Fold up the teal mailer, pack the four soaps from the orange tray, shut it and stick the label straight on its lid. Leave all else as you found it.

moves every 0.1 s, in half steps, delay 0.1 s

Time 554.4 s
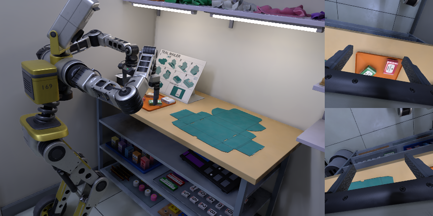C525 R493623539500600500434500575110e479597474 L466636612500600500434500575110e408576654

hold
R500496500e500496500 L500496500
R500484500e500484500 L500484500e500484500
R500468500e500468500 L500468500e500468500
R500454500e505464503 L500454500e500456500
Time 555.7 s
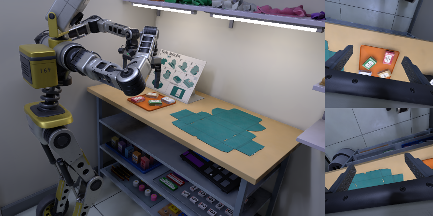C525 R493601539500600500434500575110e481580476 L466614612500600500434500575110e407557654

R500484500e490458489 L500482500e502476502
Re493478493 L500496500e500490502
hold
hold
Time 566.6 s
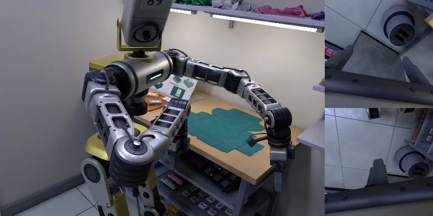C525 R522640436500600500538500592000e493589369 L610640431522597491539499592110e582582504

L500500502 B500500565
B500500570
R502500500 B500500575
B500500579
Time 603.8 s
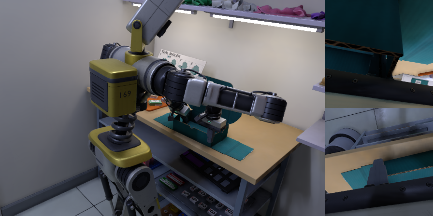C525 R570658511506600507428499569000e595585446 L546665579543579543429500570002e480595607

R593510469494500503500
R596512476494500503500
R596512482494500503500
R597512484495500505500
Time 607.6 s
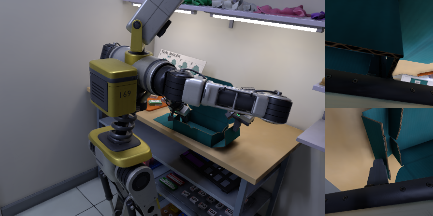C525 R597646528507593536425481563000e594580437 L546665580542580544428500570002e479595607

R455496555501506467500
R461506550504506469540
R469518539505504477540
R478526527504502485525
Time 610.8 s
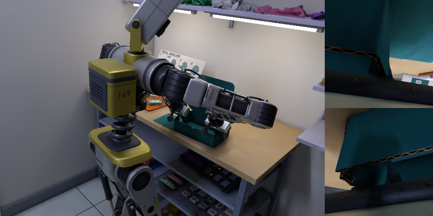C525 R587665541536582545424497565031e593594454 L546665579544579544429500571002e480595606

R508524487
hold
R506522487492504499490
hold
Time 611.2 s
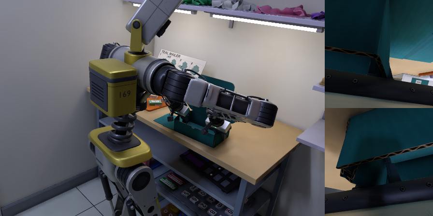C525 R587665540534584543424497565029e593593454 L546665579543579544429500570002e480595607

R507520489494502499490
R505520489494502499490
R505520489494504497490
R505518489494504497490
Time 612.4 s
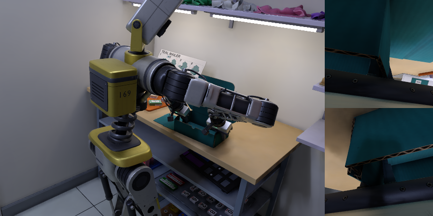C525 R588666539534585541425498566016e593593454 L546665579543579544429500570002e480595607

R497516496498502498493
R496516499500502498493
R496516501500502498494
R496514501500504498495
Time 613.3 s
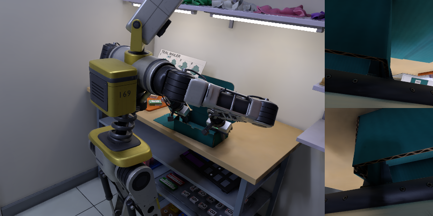C525 R588666539534585540424500565009e593593454 L546665580543579544429500570002e480595606

R498542500
R498542498503504495500
R498542498
hold
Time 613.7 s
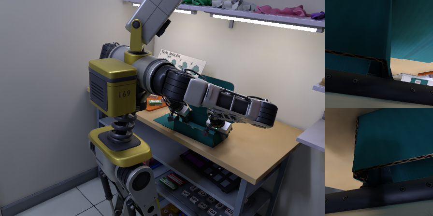C525 R588667539535584541424500565009e593594454 L546665580543579544429500570002e480595606

R498540498502504498490
R498532498500504498500
R498526498498504500500
R498518498
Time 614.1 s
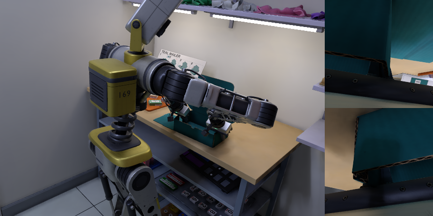C525 R588667539535584542424500566009e593594454 L546665580543579544428500570002e480595606

R496512499496504503500
hold
hold
R498508500502502498510
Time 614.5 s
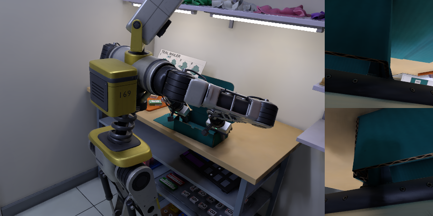C525 R588667539535584541425500566009e593594454 L546665580543579544428500570002e480595607

R498504500503502495500
R500504498501502492500
R501510496497504490488
R503512495495502491500
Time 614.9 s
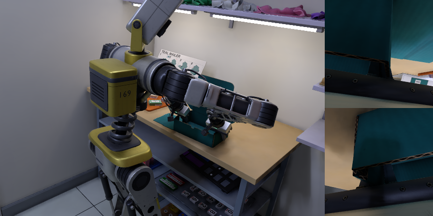C525 R588666539537583541425501566019e593594454 L546665580543579544429500570002e480595607

R503514495495502493500
R503518495
R503524495497504492500
R503530495497504492496
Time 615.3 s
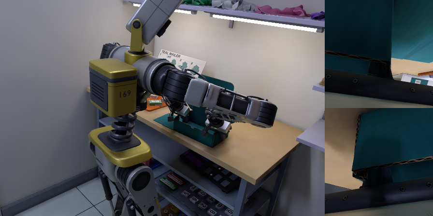C525 R588666539538583540424504565010e593594455 L546665580543579544429500570002e480595606

R503536495
R503542495
R503546495
R503546495
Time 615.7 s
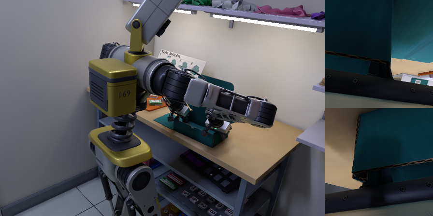C525 R588666539539583540424503565010e593594455 L546665580543579544429500570002e480595606

hold
hold
R503544495495504495500
R501536496496504499500
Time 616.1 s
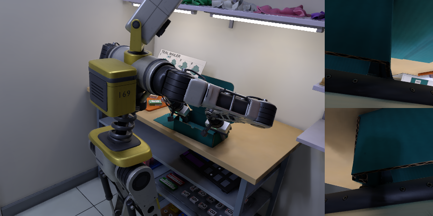C525 R588666539539583540424504565010e593594455 L546665580543579544429500570002e480595606

R500528498498504502500
R500520500499502504500
R498512502499502504500
R500510502500502502500
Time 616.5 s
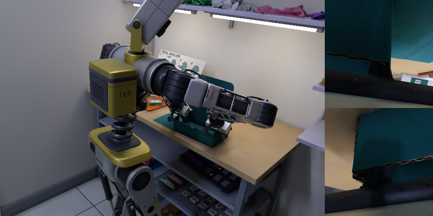C525 R588667539536584540425500566009e593594455 L546665580543579544428500570002e480595606

hold
R500510502500502500495
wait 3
R500510502500498500506 L502502498500502500516
R500510502500496500500 L500500498500500500500
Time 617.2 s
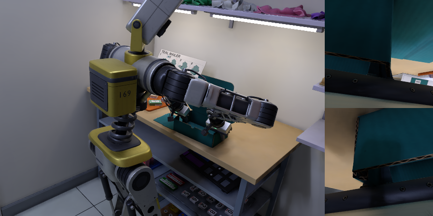C525 R588667539535585540425500566009e593594454 L546665580543579544428500570002e480595606

L495482493502494498500
L490460489502488498500
L490440487495488505500
L489430491484492514497
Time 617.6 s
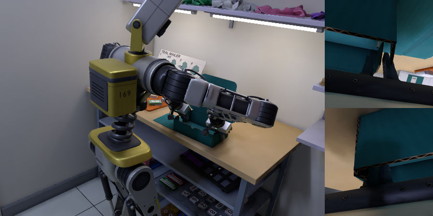C525 R588667539534585540424500565009e593593454 L545660577541578546425500566018e481595606

L482434501477496521500
R502512500 L471448512475500522497
R502518500 L452474529473500522500
R502526500504498497500 L434496546473500524497
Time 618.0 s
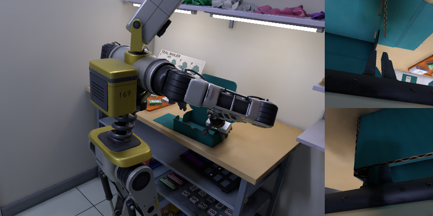C525 R588667539534585540424500565009e593593454 L540647578529590533424500565012e476585610

R502532500505498495500 L425512557475500524500
R502540500 L426522561475500522497
R500540500 L429534558476500519500
R500540500506500497506 L431544556478500519497
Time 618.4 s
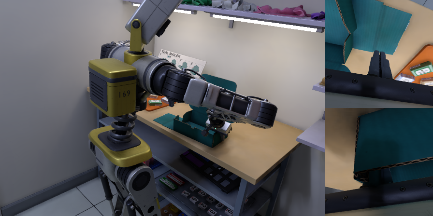C525 R588667539535584541424500565010e593594454 L524649590514598515424500565001e457582615

L435552556480500519500
L443554552482500517500
L464556533488500512500
R500538498 L486552514
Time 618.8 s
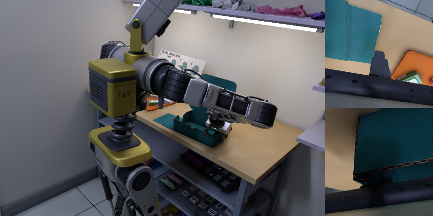C525 R588667539535584541424500565009e593594454 L510660600502600502424500564000e443583614

R500530500504500497500 L499534504498500502500
R500524500502500500500
R500516500500500500500
R502510500500500500500
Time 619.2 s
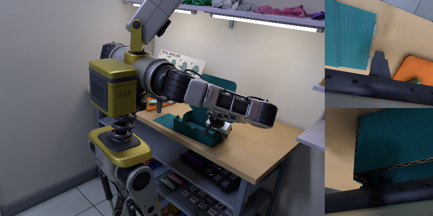C525 R588667539535585540424500565010e593594454 L509666601500600500424500564000e443585614

R502508500
hold
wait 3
L500502498
hold
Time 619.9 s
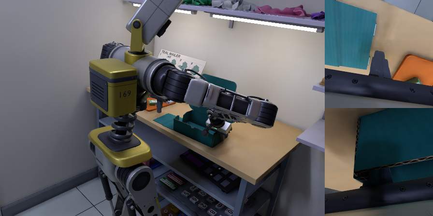C525 R588667539534585540424500565009e593594454 L509666601500600500423500564000e443585614

hold
hold
R502512502502498498508
R502518502504498497500
R502524502
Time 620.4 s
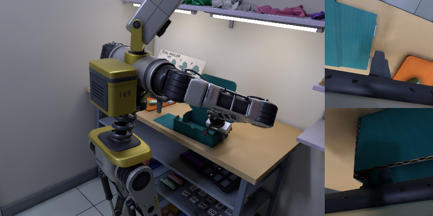C525 R588667539534585540424500564010e593594454 L509666601500600500424500564000e443585614

R502530500505500495500
R502536500
R502542500505498495500
hold
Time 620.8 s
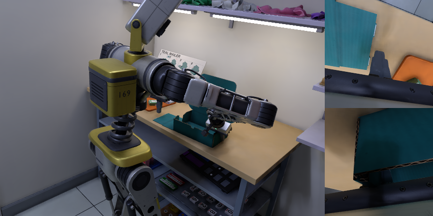C525 R588667539535585541424500564010e593594454 L509666601500600500424500564000e443585614

R502542500505498495508
hold
hold
hold
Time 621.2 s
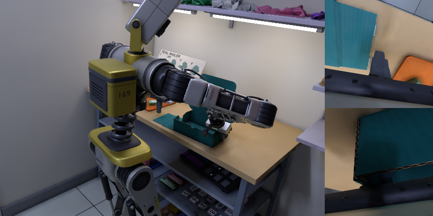C525 R588667539534585540423500564010e593594455 L509666601500600500424500564000e443585614

hold
hold
hold
R502540500507500495490
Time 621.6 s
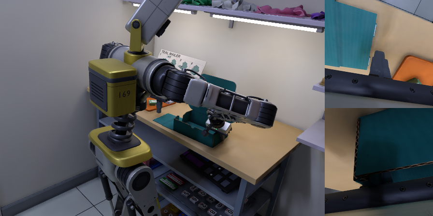C525 R588667539534585540423500564010e593594455 L509666601500600500424500564000e443585614

R502532500506500497500
R502524500504500497500
R502516500502500500500 L502500502
R502508500e502496500
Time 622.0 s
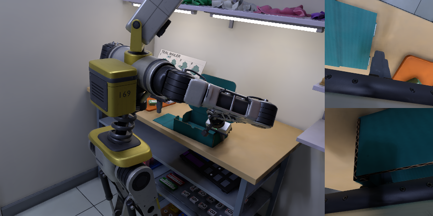C525 R588667539534585540423501564009e593594454 L509666601500600500424500564000e443585614

R502506500502500500500e500498502
hold
hold
hold
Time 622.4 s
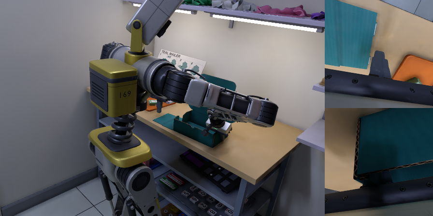C525 R588667539533585540423500564009e594593455 L509665601500600500424500564000e443585614

L499514496
L499526492500498500500
L501528490
L505522489500498500500
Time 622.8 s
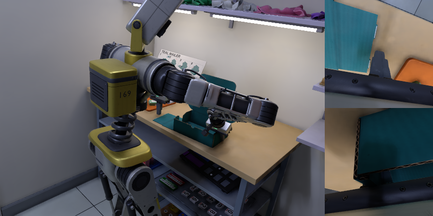C525 R588667539533585540423500564009e593593455 L509669600500600500423500564000e443586614

L510512488
L514502488
L514494488495500495500
L509482493493500491500
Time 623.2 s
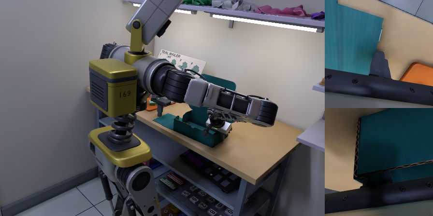C525 R588667539533585540423500564009e593593455 L510670598500600500423500563000e446588614

L511468492487500482500
L516460488483500476500
L524462481481500468500
L533466473485502466500
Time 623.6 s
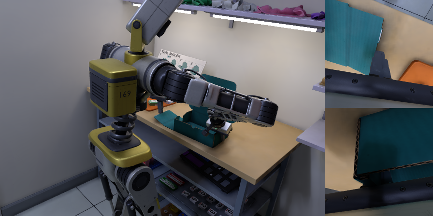C525 R588667538534585540423500564009e593593454 L512664597512599491423515562000e439586613

L544466466493500467500
L553464460504500473500
L555460462516498482500e531498506
L552452466525496490500e550492511
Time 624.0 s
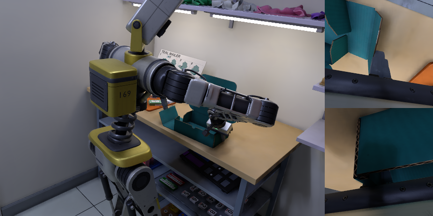C525 R588667538534586539423501564009e594593454 L520656591532594491428531562000e435584612

L552452466530494496500
L557458464530494500500
L563470463531494502500
L565480461533494501516
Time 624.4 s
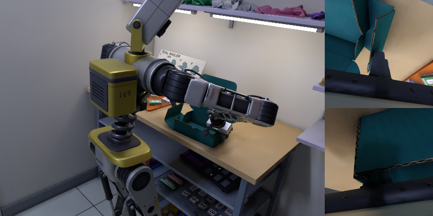C525 R588667538534586539424500565009e594593454 L531647583533593512426518564000e449584615

L562494465535494501500
L556504470532494499540
L543518476524496499540
L530526482514498498525
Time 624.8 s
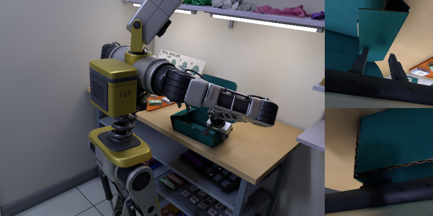C525 R588667538534586539424501565009e594593455 L543646576532588534423503564055e475586610

L517530490508500499500
L510530497502500500494
L504534499500500502500
L500534502500500502489
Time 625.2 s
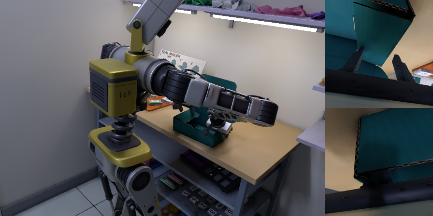C525 R588667538533586539424500564009e594593455 L547652574532586539423500563064e483590607

L498534502500500500500
L496534503500500500487
L493538505
L493544507498500502496
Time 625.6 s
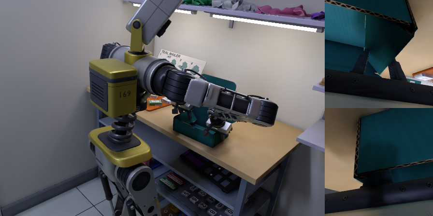C525 R588667539533586539423500564009e594593455 L546659574532586539423500563041e483593606

L495538505494500503500
L497534505495500505483
L495522507
L493512507498500502490
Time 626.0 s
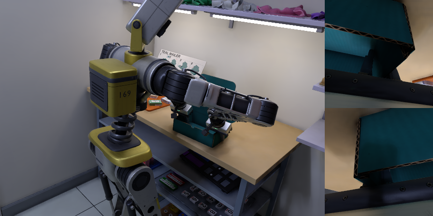C525 R588667539533586540423500564009e594593455 L545665575530588537423500563022e481596605

L491506507500500502490
L495502505500500500492
L497502505500500500493
L500500502500500502495
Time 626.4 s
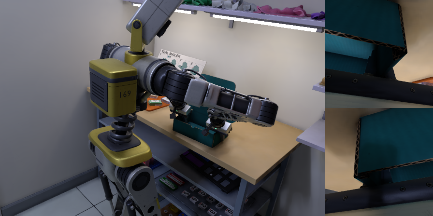C525 R588667539533586540423500564009e594593455 L544666576531588536423501564010e480596606

L500500502500500502495
hold
hold
hold
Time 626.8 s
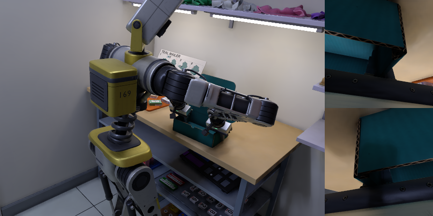C525 R588667539533586540423500564009e594593455 L544666576530588536423500564008e480596606

hold
hold
L500506500502498498508
L500512500503498495500
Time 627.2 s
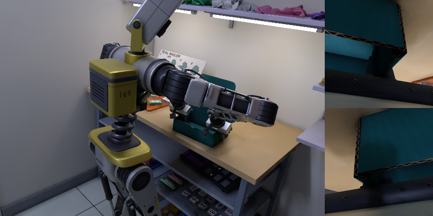C525 R588667539533586540423500564009e594593455 L544666576530588536423500564008e480596606

L500520500505500495500
L500524500505500495508
L498530500505500495500
L498534500507500495500
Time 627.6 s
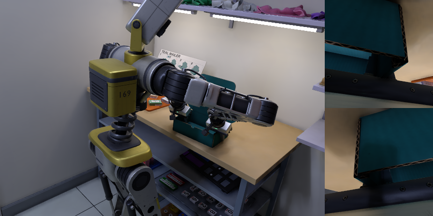C525 R588667539533586539423500564009e594592455 L544667576532586539422500563010e480597606

L498538498509502493508
L498542498509502493500
L498542498509502493500
L496542499
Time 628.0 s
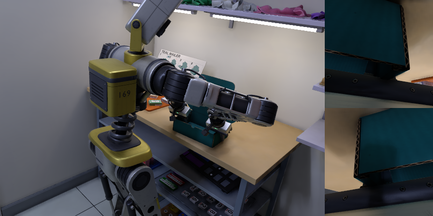C525 R588667539533586539423500564009e594592455 L544668576533586540422501563010e480598605

hold
hold
L496534499507500495500
L496526499506500497500
